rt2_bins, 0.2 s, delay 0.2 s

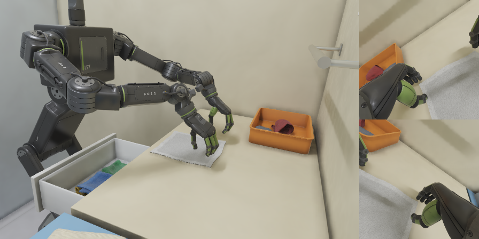R 625 -61 884, -3 11 -99, 100 -1 -3, 40, tips 15 19 124, 21 74 126, 4 74 125, -12 75 122, -28 77 109. L 626 148 886, -3 -12 -99, -100 1 3, 40, tips 15 -19 124, 21 -74 125, 4 -74 125, -12 -74 122, -27 -77 109. Base. Camera 859 -877 1293, -35 87 -34, 92 39 5

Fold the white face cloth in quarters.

0 135 129 125 128 128 128 148 128 128 128 128 128 128 128 128 128 128 128 128 128 128 128 135 127 125 128 128 128 148 128 128 128 128 128 128 128 128 128 128 128 128 128 128 128 128 128 128
